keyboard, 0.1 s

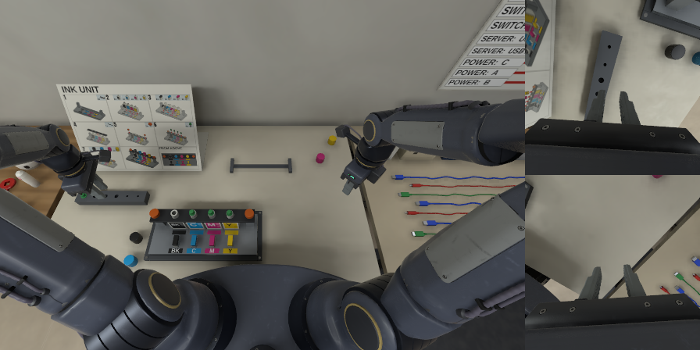R 246 573 334, 0 100 0, 73 0 69, 35. L -484 637 351, 0 100 0, 18 0 -98, 22. Base. Head 0 57. Camera 1546, 0 84 54, 100 0 0

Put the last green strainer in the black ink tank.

L> a21 f5 w5 q1
